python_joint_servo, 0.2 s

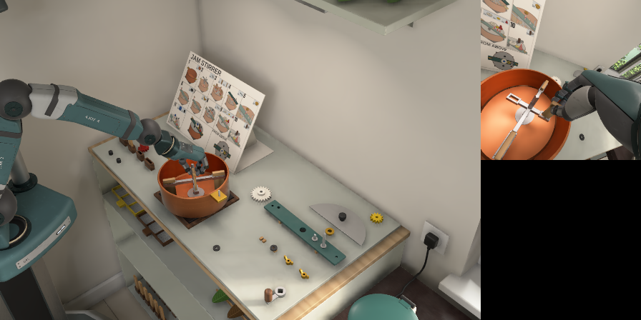R joints -50 18 110 14 16, 408 448 171, -10 14 -99, 80 61 1, 4, tips 15 36 124, 24 54 126, 6 56 125. Torso joints 624. Base. Camera 1208 -564 1270, -41 65 -64, 86 50 -4
arm.servo_j([-0.868, 0.312, 1.913, 0.246, 0.274])
arm.gripper.move(0.004)
arm.move_thumb(0.015, 0.036, 0.124)
arm.move_index(0.024, 0.054, 0.126)
arm.move_middle(0.006, 0.056, 0.125)
torso.move(0.624)
base.move(0.000, 0.000, 0.000)

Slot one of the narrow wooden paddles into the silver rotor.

arm.servo_j([-0.868, 0.344, 1.927, 0.200, 0.274])
arm.gripper.move(0.000)
arm.move_thumb(0.019, 0.057, 0.116)
arm.move_index(0.021, 0.041, 0.120)
arm.move_middle(0.005, 0.046, 0.121)
